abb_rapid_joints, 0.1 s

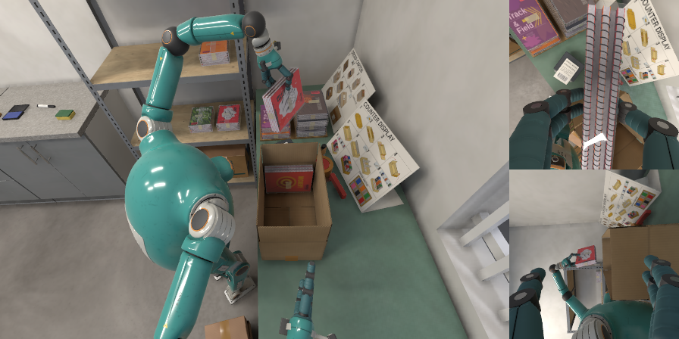R joints -56 37 74 108 -14 82 -77, 114 -506 341, 80 60 0, 0 0 -100, 126, tips 0 -75 146, 12 74 146, -12 74 147. L joints 147 49 -98 80 -51 80 -11, 472 16 469, 28 -20 -94, 31 -91 28, 31, tips 0 29 144, 12 -19 146, -12 -19 146. Torso joints 475. Base. Camera -61 -611 1015, 32 54 -78, 80 -60 -9
T_ROB_R: MoveAbsJ [-55.8,36.8,73.9,107.9,-13.6,82.2,-77.4], vmax, fine, tool0;
T_ROB_R: g_MoveTo 126.1;
T_ROB_R: Set_thumb [0.0,-75.3,145.6];
T_ROB_R: Set_index [11.5,73.8,146.3];
T_ROB_R: Set_middle [-11.5,73.9,146.5];
T_ROB_L: MoveAbsJ [146.7,49.0,-98.0,79.8,-50.9,80.4,-10.7], vmax, fine, tool0;
T_ROB_L: g_MoveTo 30.9;
T_ROB_L: Set_thumb [0.0,29.1,144.4];
T_ROB_L: Set_index [11.5,-18.8,146.4];
T_ROB_L: Set_middle [-11.5,-19.0,146.1];
Set_torso [474.9];
Set_base [0.0,0.0,0.0];

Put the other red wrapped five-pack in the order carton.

T_ROB_R: MoveAbsJ [-55.8,36.8,73.7,107.8,-13.8,82.2,-77.4], vmax, fine, tool0;
T_ROB_R: g_MoveTo 125.8;
T_ROB_R: Set_thumb [0.0,-75.2,145.7];
T_ROB_R: Set_index [11.5,73.7,146.5];
T_ROB_R: Set_middle [-11.5,74.4,146.8];
T_ROB_L: MoveAbsJ [148.3,44.0,-95.2,79.3,-48.1,80.4,-11.9], vmax, fine, tool0;
T_ROB_L: g_MoveTo 16.0;
T_ROB_L: Set_thumb [0.0,6.9,136.3];
T_ROB_L: Set_index [11.5,0.1,139.4];
T_ROB_L: Set_middle [-11.5,0.4,138.4];
Set_torso [475.7];
Set_base [-0.1,0.0,0.0];
